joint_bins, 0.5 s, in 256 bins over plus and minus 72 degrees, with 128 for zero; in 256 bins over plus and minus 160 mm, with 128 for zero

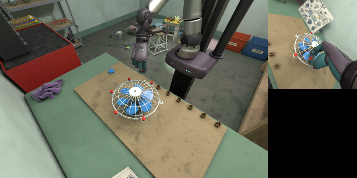R joints 102 18 88 120 17 37 -64, 427 -55 216, 0 -1 -100, 83 56 -1, 7, tips 16 34 124, 24 55 126, 6 56 125, -10 42 56, -22 42 51. Torso joints 668. Base. Camera 795 263 626, -45 -48 -76, -70 71 -3

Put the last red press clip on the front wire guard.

66 128 98 127 120 109 152 0 128 128 128 128 128 128 128 128 128 128 128 128 128 128 128 128 128 128 128
